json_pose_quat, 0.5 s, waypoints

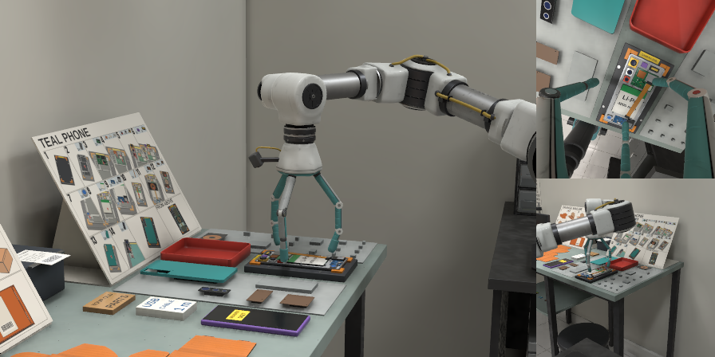R 562 -127 45, 0 0 -100, -13 -99 0, 114, tips 0 -63 200, 55 32 200, -55 32 200. Base. Camera 153 1343 476, 30 -93 -19, -95 -30 0
{"arm": {"position": [0.562, -0.127, 0.045], "rotation": [0.000, 0.998, -0.064, 0.002], "gripper": 0.114, "thumb": [0.000, -0.063, 0.200], "index": [0.055, 0.032, 0.200], "middle": [-0.055, 0.032, 0.200]}, "base": [0.000, 0.000, 0.000]}

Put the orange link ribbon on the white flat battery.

{"arm": {"position": [0.561, -0.127, 0.030], "rotation": [0.000, 0.998, -0.060, 0.002], "gripper": 0.115, "thumb": [0.000, -0.064, 0.200], "index": [0.056, 0.032, 0.200]}}
